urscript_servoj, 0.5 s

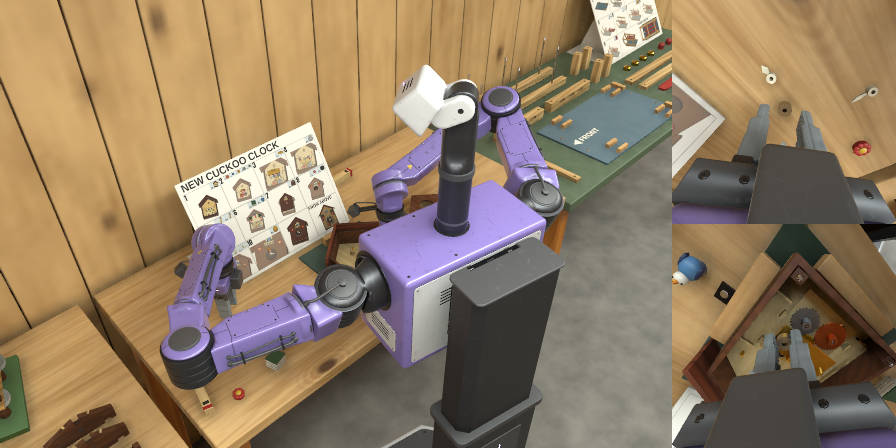R joints 110 28 71 128 74 86 9, 322 -39 911, 0 0 -100, -88 47 0, 17. L joints 111 92 64 125 -61 -103 -62, 386 381 895, 0 0 -100, -79 61 0, 34. Torso joints 720. Base. Camera -691 637 2031, 68 -35 -64, -50 -87 -5
servoj([1.9147, 0.4970, 1.2379, 2.2370, 1.2852, 1.4981, 0.1488]) # right
rq_move(210) # right
servoj([1.9301, 1.6070, 1.1136, 2.1737, -1.0729, -1.8055, -1.0879]) # left
rq_move(162) # left
set_torso([0.720])
set_base([0.000, 0.000, 0.0000])

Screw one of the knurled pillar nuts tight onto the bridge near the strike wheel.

servoj([1.7981, 0.5308, 1.3246, 2.2390, 1.1682, 1.6094, 1.5109]) # right
rq_move(255) # right
servoj([1.9301, 1.6033, 1.1135, 2.1713, -1.0712, -1.8057, -1.0871]) # left
set_base([0.000, 0.000, -0.0004])
